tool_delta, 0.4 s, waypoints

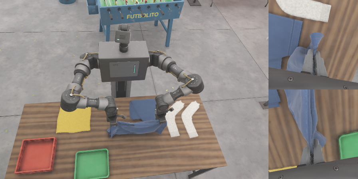R -57 1229 527, 9 99 -4, 14 -5 -99, 4. L 303 1229 561, 18 98 -2, 14 -5 -99, 5. Base. Camera 2239, 6 82 57, 100 -8 0

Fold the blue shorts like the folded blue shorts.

R496536539496500500496 L493533539496500499497 B500500500
